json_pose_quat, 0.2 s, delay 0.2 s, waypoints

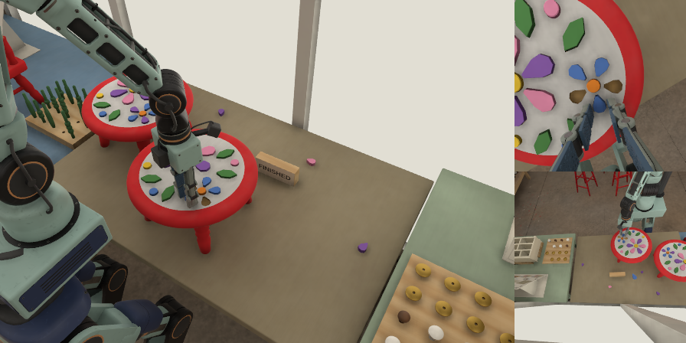R 267 -177 181, 0 0 -100, -31 -95 0, 26. Base. Camera -166 -657 917, 57 38 -73, 54 -84 -1
{"arm": {"position": [0.267, -0.177, 0.181], "rotation": [0.000, -0.988, 0.155, 0.000], "gripper": 0.026}, "base": [0.000, 0.000, 0.000]}

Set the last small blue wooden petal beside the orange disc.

{"arm": {"position": [0.274, -0.191, 0.198], "rotation": [0.000, -0.989, 0.151, -0.001], "gripper": 0.036}}
